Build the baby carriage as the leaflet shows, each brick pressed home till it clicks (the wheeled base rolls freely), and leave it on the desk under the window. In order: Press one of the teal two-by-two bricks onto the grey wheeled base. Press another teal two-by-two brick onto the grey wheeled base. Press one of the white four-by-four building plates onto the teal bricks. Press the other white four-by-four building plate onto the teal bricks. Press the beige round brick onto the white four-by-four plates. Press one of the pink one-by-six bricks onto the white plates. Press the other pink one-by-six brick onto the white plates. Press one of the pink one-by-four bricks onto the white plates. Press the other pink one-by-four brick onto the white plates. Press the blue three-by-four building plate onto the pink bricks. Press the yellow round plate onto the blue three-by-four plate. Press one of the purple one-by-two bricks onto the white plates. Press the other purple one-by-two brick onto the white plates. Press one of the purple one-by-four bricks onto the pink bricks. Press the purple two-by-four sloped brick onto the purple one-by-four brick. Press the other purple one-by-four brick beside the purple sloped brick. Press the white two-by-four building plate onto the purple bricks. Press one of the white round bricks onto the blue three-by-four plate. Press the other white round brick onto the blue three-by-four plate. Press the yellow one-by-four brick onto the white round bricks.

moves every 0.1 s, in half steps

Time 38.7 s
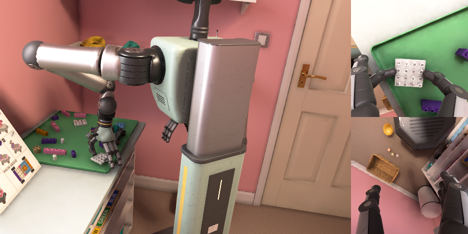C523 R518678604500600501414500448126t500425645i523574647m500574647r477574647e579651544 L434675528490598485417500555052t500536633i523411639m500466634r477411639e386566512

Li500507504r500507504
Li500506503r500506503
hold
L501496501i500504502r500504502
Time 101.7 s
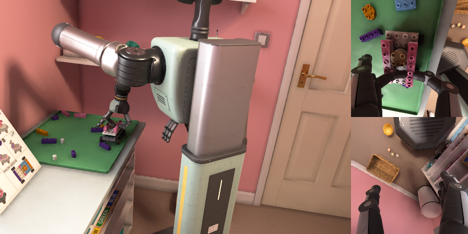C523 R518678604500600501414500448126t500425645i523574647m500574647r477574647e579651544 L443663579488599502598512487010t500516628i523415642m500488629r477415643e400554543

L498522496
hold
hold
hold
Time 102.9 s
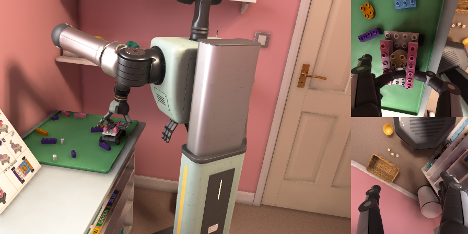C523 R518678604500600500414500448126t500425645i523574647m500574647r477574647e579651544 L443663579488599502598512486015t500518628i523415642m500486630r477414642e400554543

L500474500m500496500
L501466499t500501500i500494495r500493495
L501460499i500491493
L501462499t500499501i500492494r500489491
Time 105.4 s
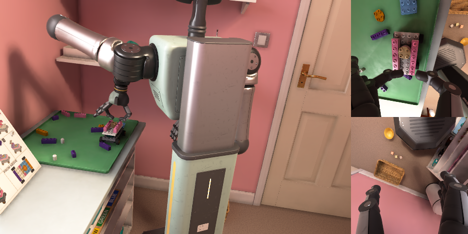C523 R530679609500600501407500463126t500425645i523574647m500574647r477574647e580651539 L442653579488599502598512486022t500521629i523398629m500481631r477402634e392547551

L493496475500494500500 B503501484
L495498479500496500500 B503501487
L495500485500496500500 B502501490
L497500489 B502500493
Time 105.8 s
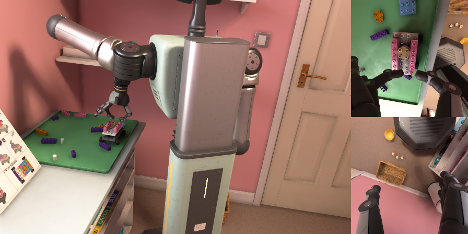C523 R533678610500600501406500467126t500425645i523574647m500574647r477574647e580651538 L442652579488599502598512486022t500521629i523398629m500481631r477402634e391548554

L498498493500498500500 B501500496
L501498496
hold
hold
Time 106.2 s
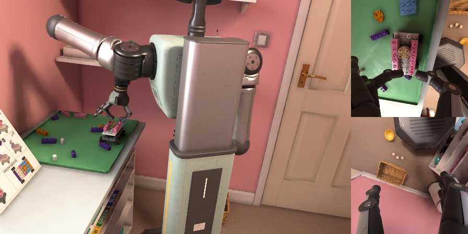C523 R534679610500600501406500467126t500425645i523574647m500574647r477574647e581651538 L442652579488599502598512486022t500521629i523398629m500481631r477402634e391548555

L495496506500488500500t500503500m500497500
L485496516500474500500t500507500m500493500
L473494527501456499500t500510501m500490500
L464492535500442497500t500512501m500488501
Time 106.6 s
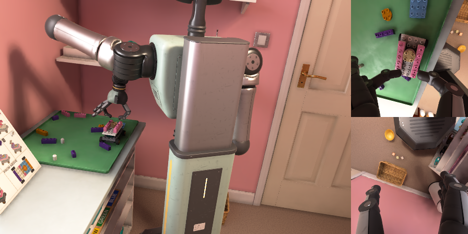C523 R534679610500600501406500467126t500425645i523574647m500574647r477574647e581651538 L439652582489599500599511505033t500526629i523398629m500475631r477402634e389548553

L458492540500434497500t500512506m500488506
L458494543501432499500t500513510m500489510
L458496543501432499500t500511513m500492512e495502493
L457498542501430499500t500509511m500491510e497502495
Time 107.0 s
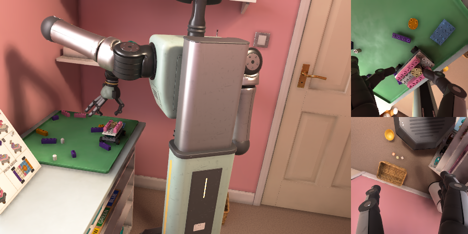C523 R533678610500600501406500467126t500425645i523574647m500574647r477574647e581650538 L429651591492600495584509553061t500540638i523398629m500461640r477402634e387549550

L458502540503432500500e499506499
L458504540503432500500e499512501
L458506540504432498500e500514503
L458510540504432498500
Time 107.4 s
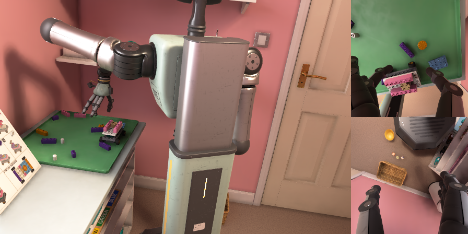C523 R533678610500600501406500467126t500425645i523574647m500574647r477574647e581650538 L420652601497600493546508589073t500546645i523398629m500455646r477402633e387551549

L457512542503432500500
L457514542503432500500t500500499
L458518540503432500500
L458520540503432500500t500501500
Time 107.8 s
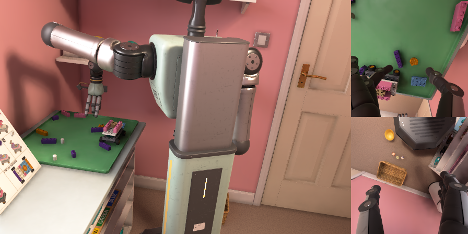C523 R533678610500600501406500467126t500425645i523574647m500574647r477574647e581651538 L410656610500600494495506600073t500546645i523398629m500455646r477402633e387555551

L458522540504432501500
L458522540503432503500
L460522539501432501500e513520525
L460522542503432503500e513518528
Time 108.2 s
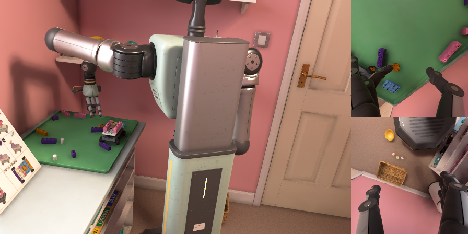C523 R533679610500600501406500467126t500425645i523574647m500574647r477574647e581651538 L401661619502600496446505584074t500546645i523398629m500455646r477402633e389560555

L458518543503432503500
L458516540503432503500
L460516539503432503500
L460510542503432503500
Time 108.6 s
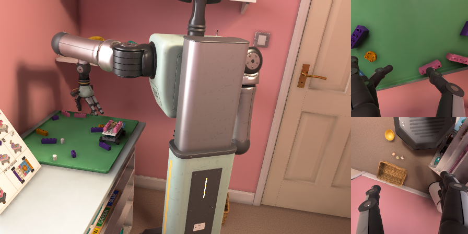C523 R533679610500600501406500467126t500425645i523574647m500574647r477574647e581650538 L391666629502600499411502546074t500547645i523398629m500455646r477402633e393565561

L458508540500432503500
L461506538500436503500
L472504528500450503500
L481500518500468503500
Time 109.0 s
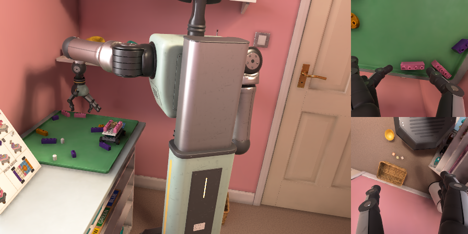C523 R533679610500600501406500467126t500425645i523574647m500574647r477574647e581650538 L383668637501600500400501501074t500547645i523398629m500455646r477402633e400570570

L493498507501484501500
L500498500
hold
hold
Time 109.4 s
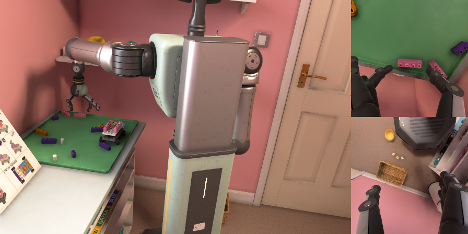C523 R533678610500600501406500467126t500425645i523574647m500574647r477574647e581650538 L382668638500600500400500494074t500547645i523398629m500455646r477402633e402571572

hold
hold
hold
L504496498
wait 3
L503506497
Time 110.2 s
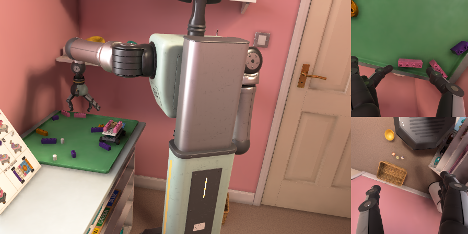C523 R533678610500600501406500467126t500425645i523574647m500574647r477574647e581650538 L382668638500600500400500494074t500547645i523398629m500455646r477402633e402571572

L501516496
L501522496499500501500
L501520499
L503514500
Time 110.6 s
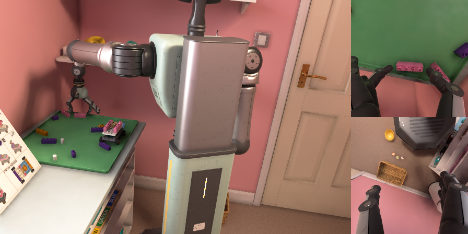C523 R533678610500600501406500467126t500425645i523574647m500574647r477574647e581650538 L382672638500600499400500494074t500547645i523398629m500455646r477402633e403574573

L503508497
L508502497
L513498498
L517496499
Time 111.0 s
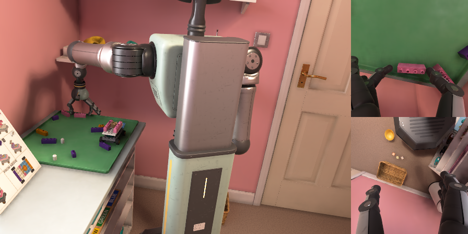C523 R533678610500600501406500467126t500425645i523574647m500574647r477574647e581650538 L383674638500600500400500494074t500547645i523398629m500455646r477402633e403574572

L517498499
L508502500
L501508499
L497510497
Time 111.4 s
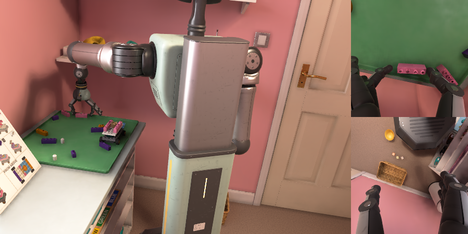C523 R533678610500600501406500467126t500425645i523574647m500574647r477574647e581650538 L385675638500600500400500494074t500547645i523398629m500455646r477402633e403575572

L496508496t500498499m500503498
L498504496t500495494m500506493
Lt500492490m500509489
L501498499t500490486m500504493
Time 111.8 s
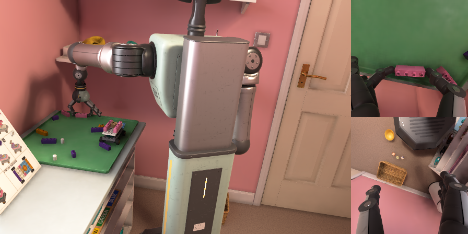C523 R533678610500600501406500467126t500425645i523574647m500574647r477574647e581650538 L384676638500600500400500494062t500542641i523398629m500462640r477402633e404576573

Lt500496495m500502496
Lt500493502i500502502m500513500r500496497
Lt500487503i500504503m500528495r500499499
Lt500478499i500506505m500537489r500503502
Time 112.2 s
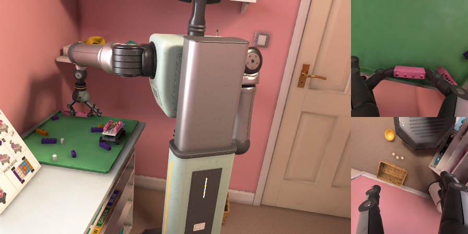C523 R533678610500600501406500467126t500425645i523574647m500574647r477574647e581650538 L384676638500600500400500494058t500540638i523399630m500464638r477401632e404576573

Lt500476496i500506505m500534488r500507505
L505486497t500474491i500506505m500532486r500506505
L508468494t500473490i500507505m500531486r500507505
L520446483500502500500i500507504r500507504
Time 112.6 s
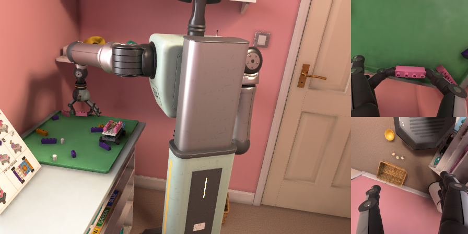C523 R533679610500600501406500467126t500425645i523574647m500574647r477574647e581650538 L384673638500600500400500494057t500540640i523406636m500465638r477407637e402574571

L538428472500504500500t500475491i500507504r500505504e460448458
L550422462500504500500i500507504m500533486r500506503e458426457
L559428456500506500500i500506503r500507504e468428458
L569440450499506499500i500505503r500504502e475438459
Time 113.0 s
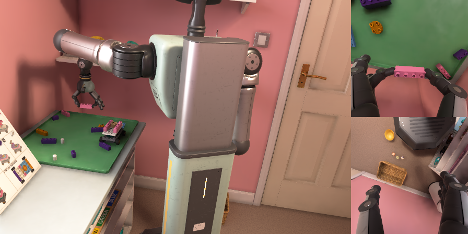C523 R533678610500600501406500467126t500425645i523574647m500574647r477574647e581650538 L394658631499600501400499498057t500539639i523414641m500464638r477415642e393560561

L576458445499506499500i500505503r500504502e480460463
L580476440499508499500
L582488442499508499500i500504502r500503501e487482475
L582498439499508499500i500504502r500503501e495480485
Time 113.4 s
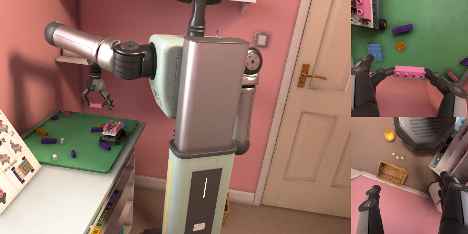C523 R533678610500600501406500467126t500425645i523574647m500574647r477574647e581651538 L410652618500600500400500503057t500539639i523419643m500464638r477419644e389554553

L583498440500508500500e497486489
L584498439500508500500
L582498439499508499500
L579502442499508499500
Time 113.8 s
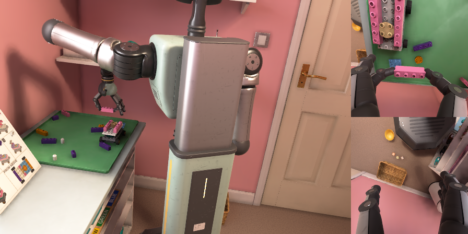C523 R534678610500600501406500467126t500425645i523574647m500574647r477574647e581651538 L428652605499600500400499509057t500539639i523422645m500464638r477421645e388552551

L571506451499508499500
L552514463
L533518476500502500500
L516514488500502500500
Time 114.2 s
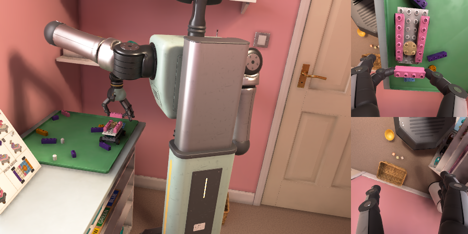C523 R534679610500600501406500467126t500425645i523574647m500574647r477574647e581651538 L440655597499600500401499513057t500539639i523422645m500464638r477421645e389554554

hold
hold
hold
L500502497504500498500
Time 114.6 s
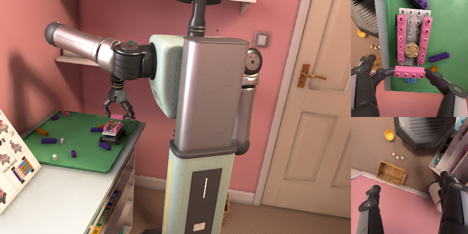C523 R533679610500600501406500467126t500425645i523574647m500574647r477574647e581651538 L440656596500600500401500513057t500539639i523422645m500464638r477421645e389555554

L498508496507500498500
L497518495
L498526496e502508504
L501520499e503506505
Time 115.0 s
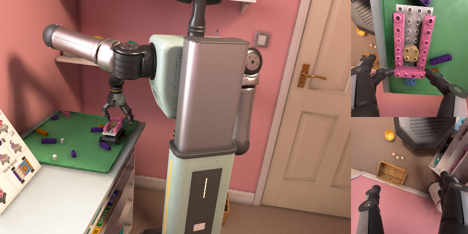C523 R533678610500600501406500467126t500425645i523574647m500574647r477574647e581651538 L439660595501600503401500513057t500539639i523422645m500464638r477421645e388557552

L503510500501500501500
L503504500
L501502499
L501502499
